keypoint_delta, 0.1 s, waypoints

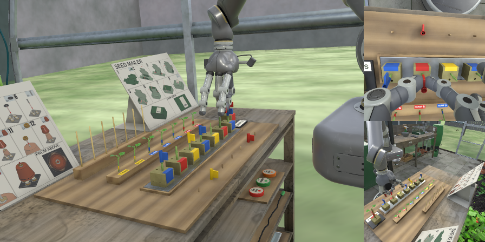R 114 257 1086, -6 99 -11, -48 -12 -87, 0, tips 0 -13 175, 30 94 176, 0 9 177, -30 94 176. Camera 381, -2 26 96, 100 8 0

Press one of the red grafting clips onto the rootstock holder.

R495502500499501500499501500t500512495i500501500m500480490r500500500
